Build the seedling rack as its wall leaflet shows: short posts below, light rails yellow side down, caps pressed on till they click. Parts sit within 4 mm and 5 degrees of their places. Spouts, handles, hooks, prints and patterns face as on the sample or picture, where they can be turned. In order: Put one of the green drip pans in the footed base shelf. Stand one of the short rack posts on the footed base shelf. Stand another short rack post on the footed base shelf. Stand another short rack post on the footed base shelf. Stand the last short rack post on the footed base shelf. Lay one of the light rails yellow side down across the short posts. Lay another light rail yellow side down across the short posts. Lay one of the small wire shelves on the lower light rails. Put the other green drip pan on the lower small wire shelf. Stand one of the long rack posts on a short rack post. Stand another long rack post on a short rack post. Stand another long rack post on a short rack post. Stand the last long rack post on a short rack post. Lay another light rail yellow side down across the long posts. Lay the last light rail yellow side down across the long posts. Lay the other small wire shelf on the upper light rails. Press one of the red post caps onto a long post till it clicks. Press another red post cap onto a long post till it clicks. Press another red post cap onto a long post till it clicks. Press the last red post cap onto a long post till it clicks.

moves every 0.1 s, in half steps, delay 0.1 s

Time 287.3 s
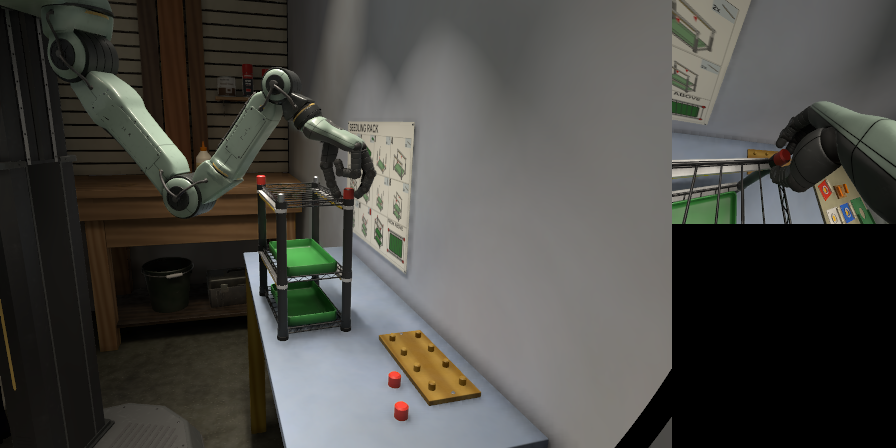C513 R507533485509600497597491476031t519531649i531581650m508581650r487549579e414541504

R500476500
R500462498
R500456496
R499466486502502502500
R499486472502504502500r500500501
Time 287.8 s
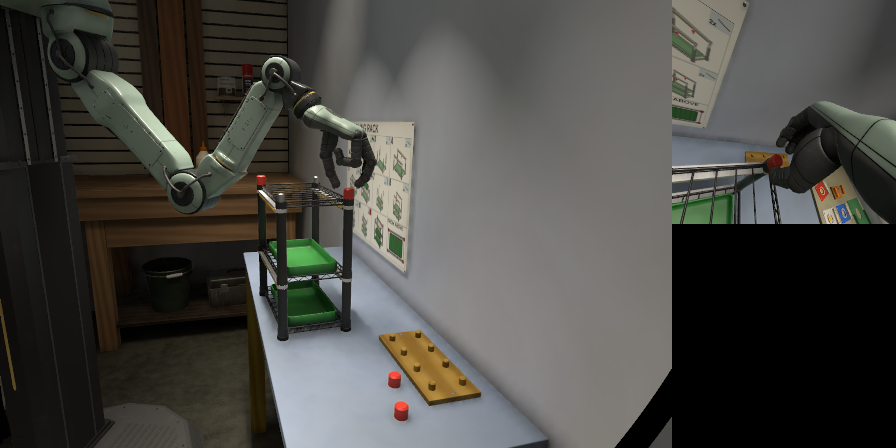C513 R507526485509600497597491476034t519529649i531583650m508582650r487549579e418537503

R498514456
R497536440500504500500
R497554430500506502500
R497566424
R497572422500504500500
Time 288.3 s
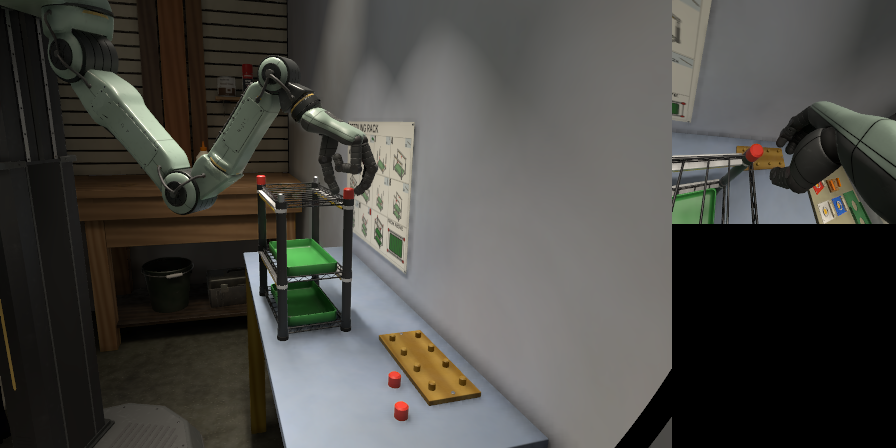C513 R507531472507600498596493472034t519530649i531583650m508582650r487549580e416537497

R497572422500506500500
R497574424
R497574424500504500500
R497572424500506500500
R497572422
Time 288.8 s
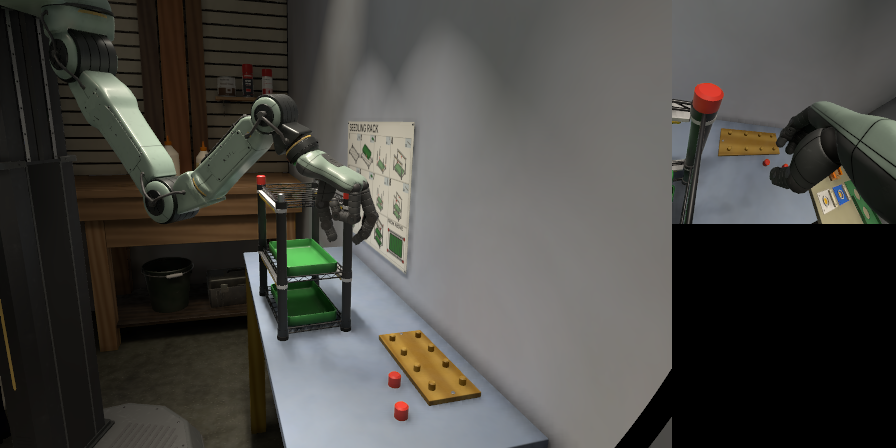C513 R506551451506600499595494468034t519530649i531583650m508582650r487549580e408541490

R497572422498504500500
R497572422498506500500
R497572424500506500500
R497574426500504500500
R497576428498504500500
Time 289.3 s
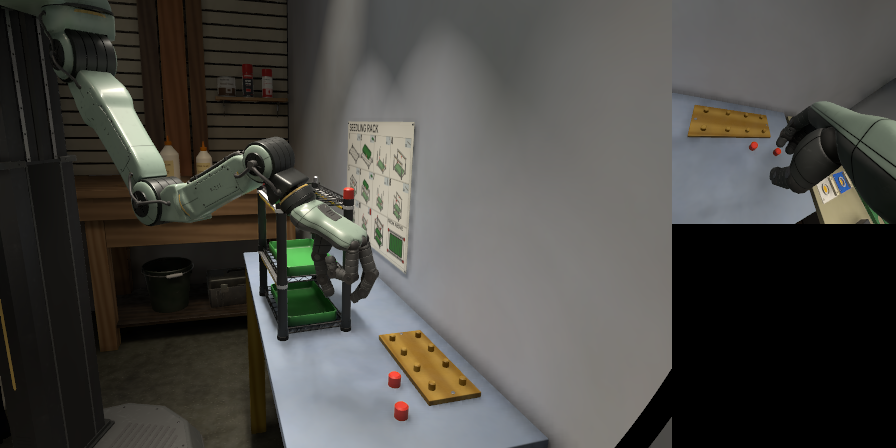C513 R505571429504600499593496464034t519530649i531583650m508582650r487549580e405540483

R497580430498506500500
R499580442
R500578458498504500500
R499568472498504500500
R499550486
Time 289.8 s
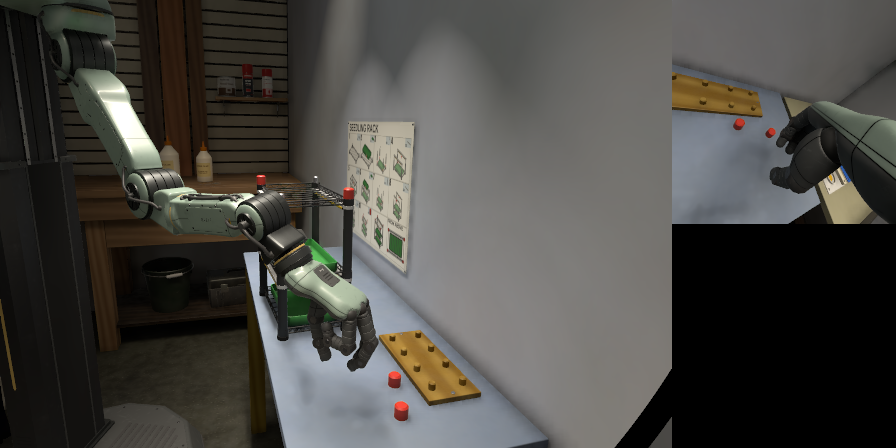C513 R504593412503600499592497460034t519530649i531583650m508582650r487549580e406535475

R502528496
hold
R500502502500502500500
hold
hold
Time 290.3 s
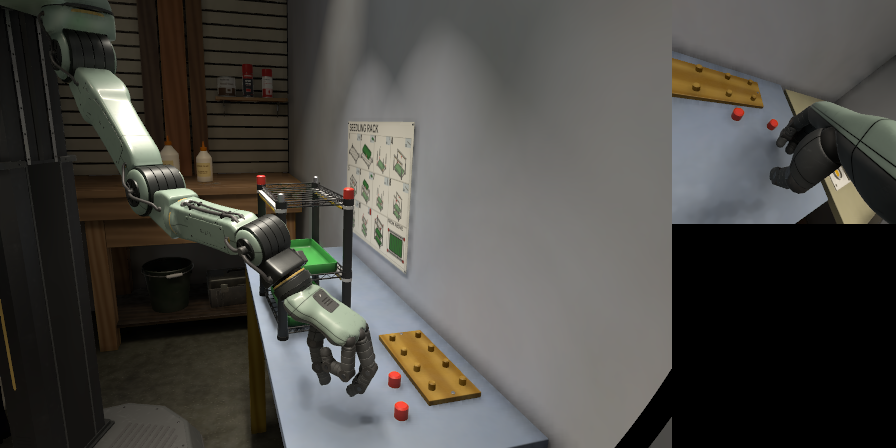C513 R504600410503600499591497459034t519530649i531583650m508582650r487549580e407533474

B504500500
B515500500
R504500500 B529500500
B540500500
B544500500
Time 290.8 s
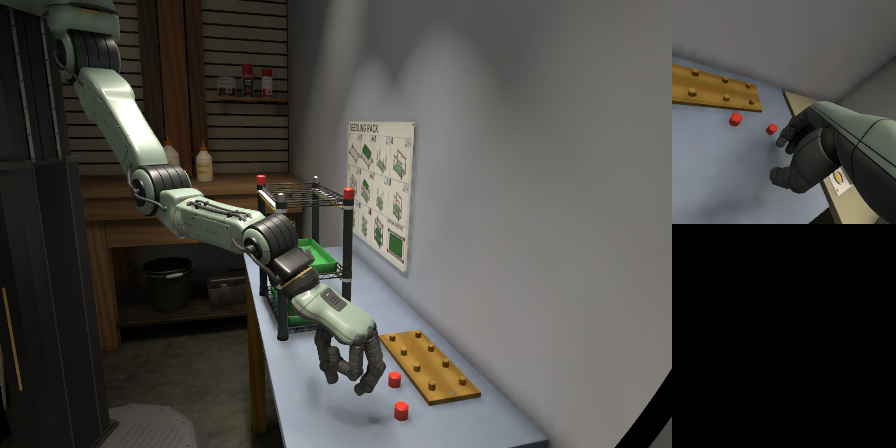C513 R509599410504600499591496459034t519530649i531583650m508582650r487549580e413533473

B542500500
B532500500
B517500500
hold
hold
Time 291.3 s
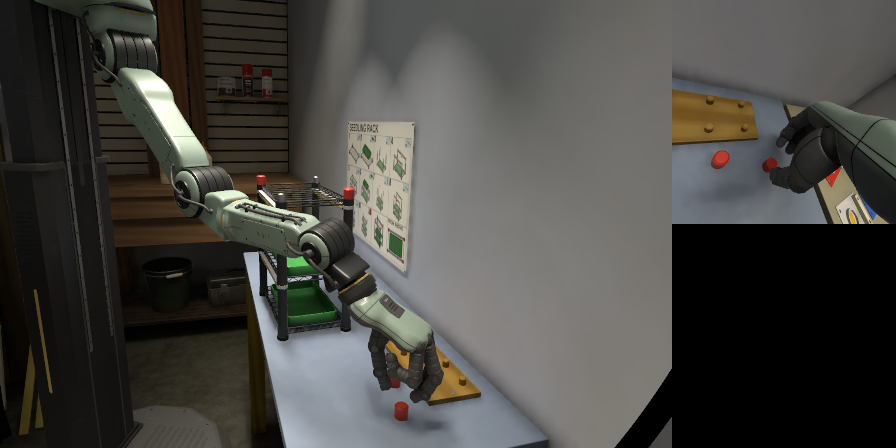C513 R530601408502600499591497459034t519530649i531583650m508582650r487549580e432533471

hold
hold
hold
hold
hold
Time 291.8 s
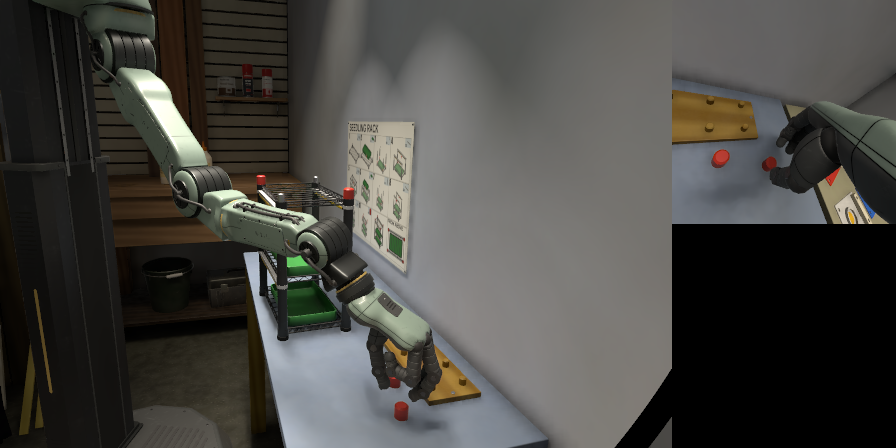C513 R529601408503600499591497459034t519530649i531583650m508582650r487549580e432533471

hold
hold
hold
R500500498
hold
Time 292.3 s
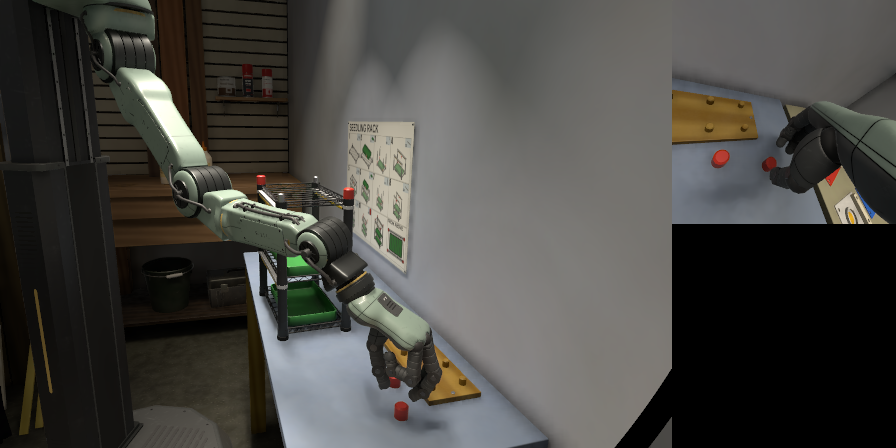C513 R529600408503600499591497459034t519530649i531583650m508582650r487549580e432533471

R500496498
hold
R500500500
hold
hold
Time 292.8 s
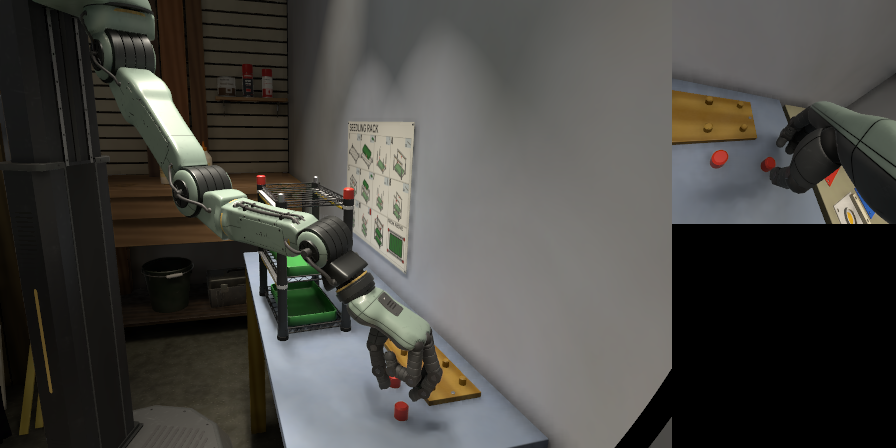C513 R529600408503600499591497459034t519530649i531583650m508582650r487549580e432533471

hold
hold
hold
R500498500
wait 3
R500512502t501504500i500497500m500497500
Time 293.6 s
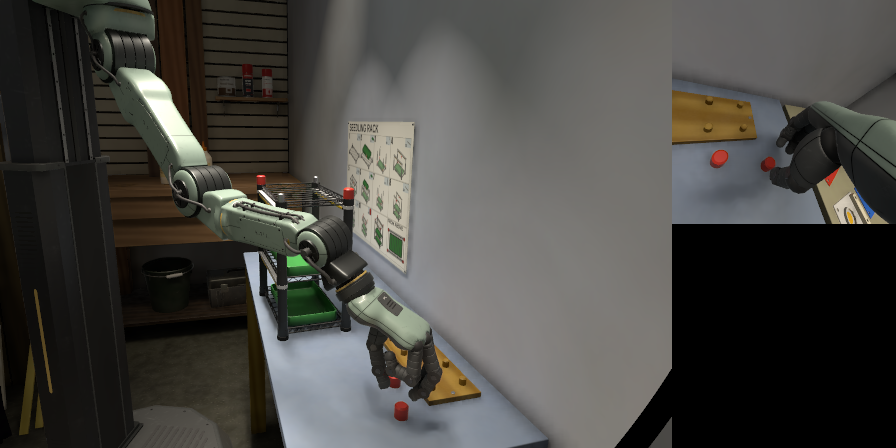C513 R529600408503600499591497459034t519530649i531583650m508582650r487549580e432533471

R502526504i500499500m500499500
R502536504498498500500t501512498i499495499m500495499r500500497
R502538502t500501500i500498500m500498500r500499500
R500534500t500504499i500498500m500498500r500499500
R500524498t501509498i500495499m500496499r500500498
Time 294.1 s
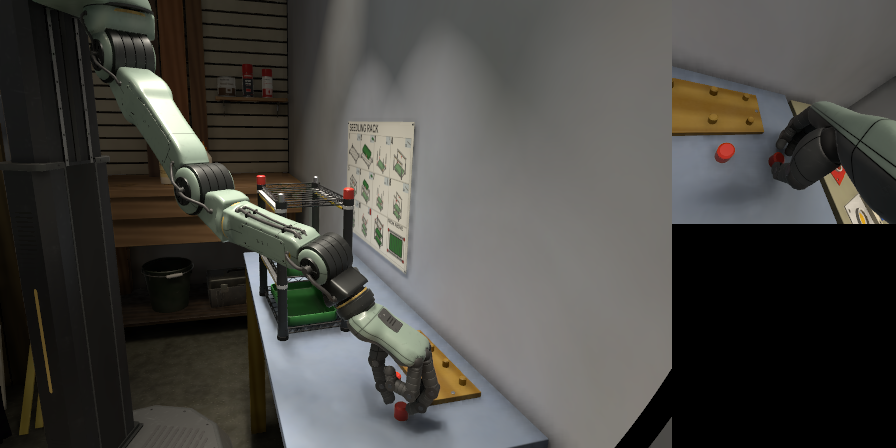C513 R529608408503600498591497460023t520537648i530579650m508578649r487548579e433531470

R500512500t500497500i500499500m501500500r500500501
Rr500500501
Rt499492502i500502501m500502501
R500500500
Rt500500501i500499500m500499500
Rt500506500i500495500m500495500
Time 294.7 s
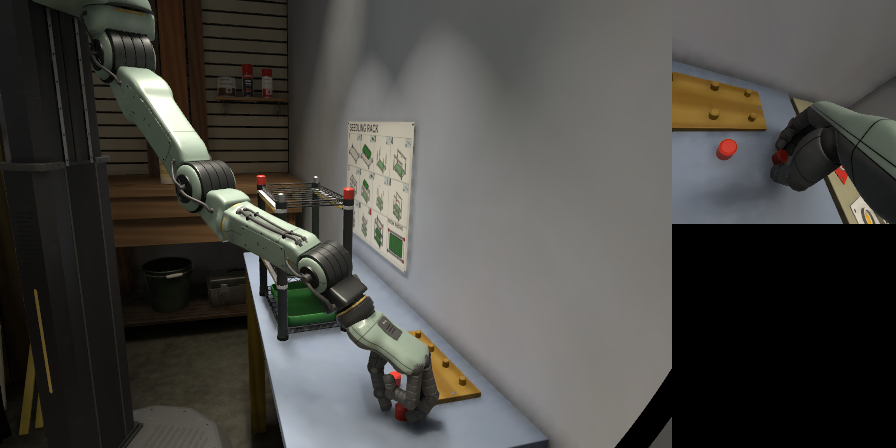C513 R529610408503600498591497460027t519532649i531579650m508579650r487548580e434530470

Rt500508500
Rt500507499i500495500m500495500
Rt500503500i500495500m500495500
Rt501504498i500498499m500498499
Rt501510497i499496498m500497498r500501498
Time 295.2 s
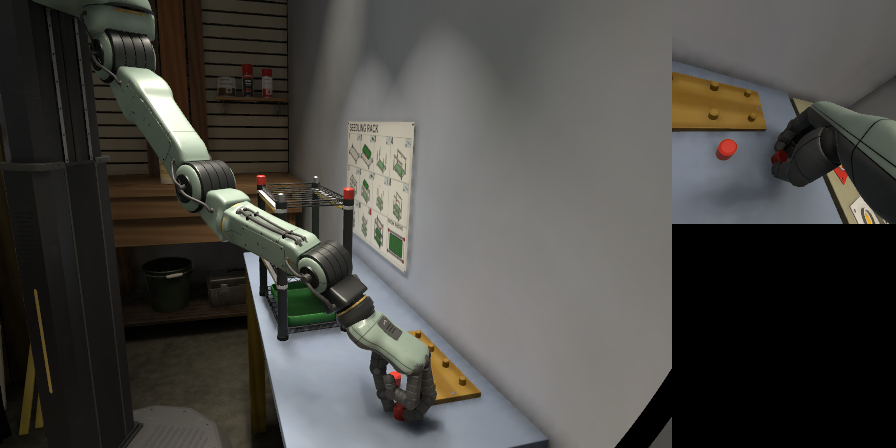C513 R529610408503600498591497460016t519538649i531573651m508573650r487548580e434530470

Rt502517495i499495498m499495497r500500496
Rt502517495i499493498m499494497
Rr500500496
Rt501514495m500493497r500500497
Rt501514496r500500497
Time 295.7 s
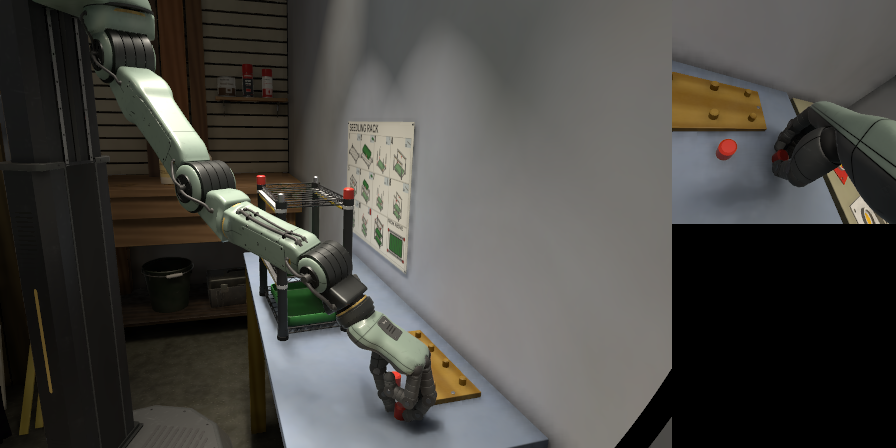C513 R529610408503600498591497460014t520541648i531574650m508573649r487549575e434530470

Ri498492497r500501497
R500498500
R500490500r500501497
R500482500
R500474500i499493498r500501497
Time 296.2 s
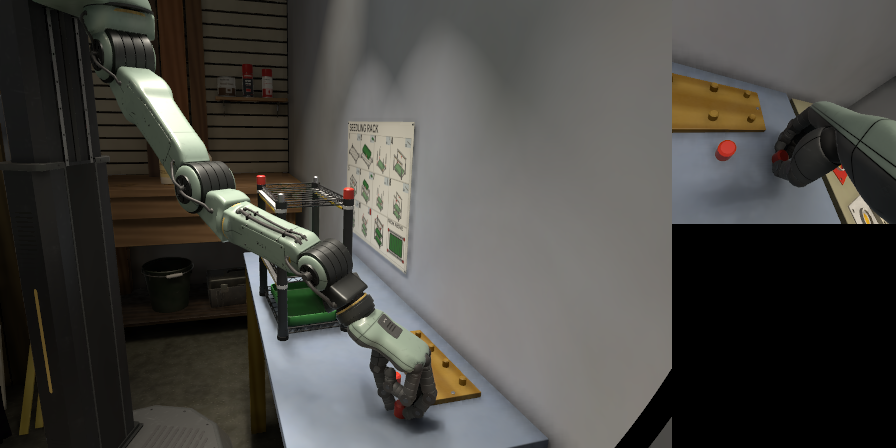C513 R529609408503600498591497460014t519540648i530573649m508573649r487550570e434530470

R500470500
R500470500
R500476500r500501499
R500488500
hold
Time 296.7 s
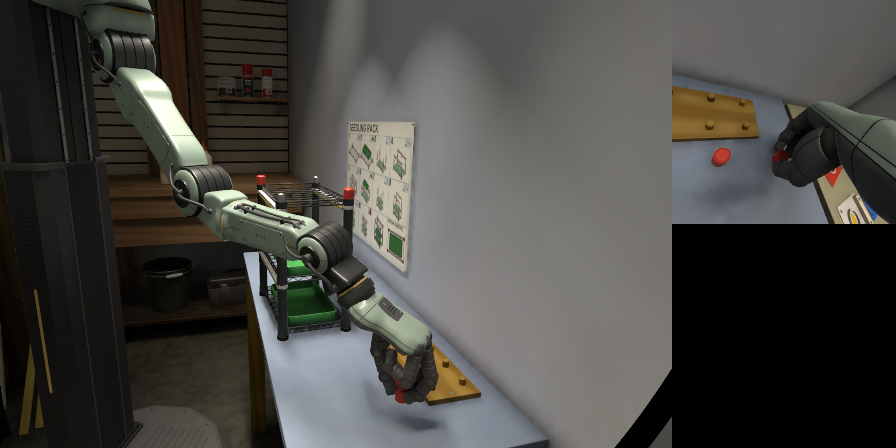C513 R529602408503600498591496460014t519540648i531574650m508573649r487551568e432533471

hold
hold
R500496500
R500486502e498488500
R500474502e498474500
R500460500e500462500
